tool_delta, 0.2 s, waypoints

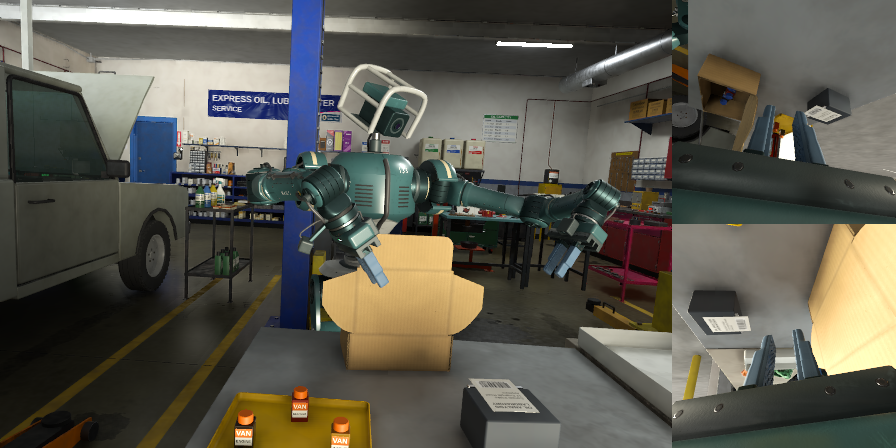R 91 201 844, 54 82 17, -34 3 94, 22. L 505 196 994, -53 82 -22, 34 -3 -94, 22. Base. Camera 1243, 1 12 99, 100 -5 0

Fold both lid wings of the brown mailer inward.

R499500500500500500500 L500500500500500500500 B468513442
